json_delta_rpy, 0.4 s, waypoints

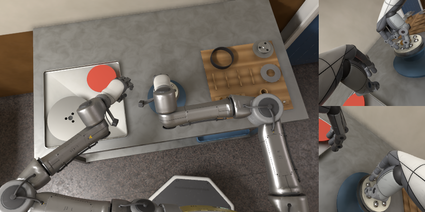R 585 221 101, 0 0 -100, 99 14 0, 8, tips 16 33 134, 17 68 135, 7 47 76, -11 44 67. L 571 359 114, 30 -16 -94, -84 43 -34, 22, tips 15 -32 134, 25 -70 136, 6 -69 136, -11 -70 131. Base. Camera 198 177 1138, 29 4 -95, 7 -100 -2

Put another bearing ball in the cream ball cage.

{"right": {"position": {"x": -0.1, "y": -7.3, "z": 17.5}, "grip": 0.18, "thumb": {"thumb_x": -1.2, "thumb_y": -7.1, "thumb_z": -0.1}, "index": {"index_x": -0.8, "index_y": 6.4, "index_z": 0.0}, "middle": {"middle_x": -0.2, "middle_y": 0.0, "middle_z": 2.5}, "ring": {"ring_x": 1.0, "ring_y": -1.0, "ring_z": 3.0}}, "left": {"position": {"x": 0.0, "y": 0.1, "z": 0.0}, "thumb": {"thumb_x": -0.4, "thumb_y": 0.1, "thumb_z": 0.0}, "index": {"index_x": 0.1, "index_y": 0.6, "index_z": 0.1}, "middle": {"middle_x": 0.0, "middle_y": -0.2, "middle_z": 0.1}, "ring": {"ring_x": 0.0, "ring_y": -0.1, "ring_z": 0.0}}}
